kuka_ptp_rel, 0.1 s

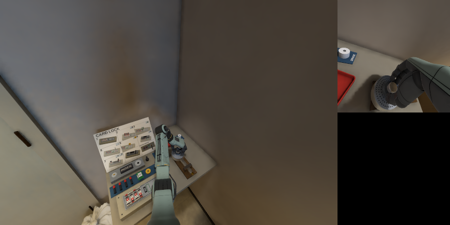R joints 1 37 71 -39 -106 81, 704 -139 969, 0 0 -100, -8 -100 0, 38, tips 20 27 149, 31 84 150, 8 84 150, -13 49 79. Torso joints 710. Base. Camera 120 -9 1711, 84 -8 -54, -10 -100 0

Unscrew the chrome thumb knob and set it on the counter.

PTP_REL {A1 -0.08, A2 0.15, A3 -0.51, A4 -0.16, A5 0.07, A6 0.22}
GRIP(37.9)
